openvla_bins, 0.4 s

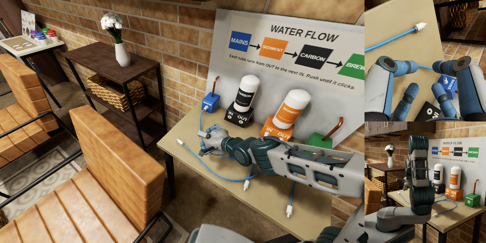R 110 74 704, -34 -6 94, 44 -89 10, 42, tips 0 -31 158, 31 0 158, 0 30 158, -31 0 157. Base. Camera 656, 0 -70 -72

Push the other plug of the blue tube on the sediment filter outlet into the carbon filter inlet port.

76 141 147 126 102 96 68 128 128 128 128 128 128 128 128 128 128 128 128 128 128 128
